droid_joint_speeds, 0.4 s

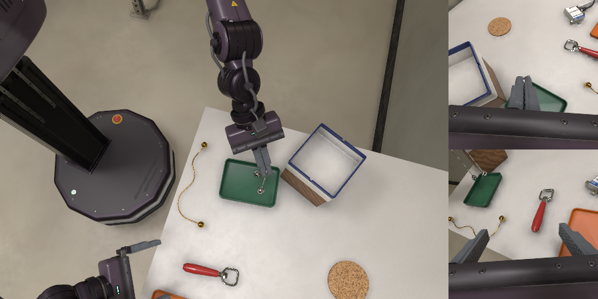R joints -5 31 9 94 -63 -13 -141, 509 -252 108, 54 57 -61, 56 -79 -24, 110. L joints 69 37 -89 87 -30 -17 -108, 635 39 174, 54 -46 -70, -74 -66 -15, 1. Torso joints 827. Camera 632 -172 894, -13 28 -95, 91 41 0

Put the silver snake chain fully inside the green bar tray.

[0.00, 0.00, 0.00, 0.00, 0.00, 0.00, 0.00, 0.00, -0.11, -0.04, -0.06, -0.10, 0.15, 0.01, -0.10, 1.00, 0.000]
